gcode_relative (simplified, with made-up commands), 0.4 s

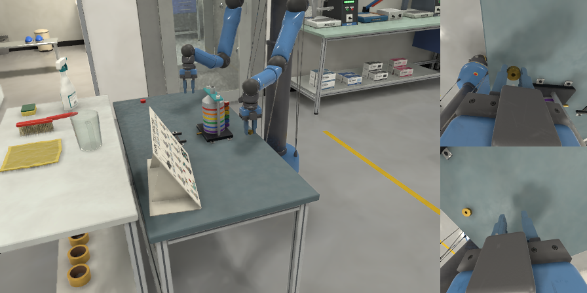R 543 -177 115, 19 15 -97, 62 -79 0, 34. L 642 331 53, 0 0 -100, 83 -56 0, 28. Base. Camera 1893 1248 822, -66 -58 -48, -65 76 -2

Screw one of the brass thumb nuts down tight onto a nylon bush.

T2 G91 G1 X15.1 Y-27.2 Z28.1 A0.0 B0.0 C10.5 S21.4
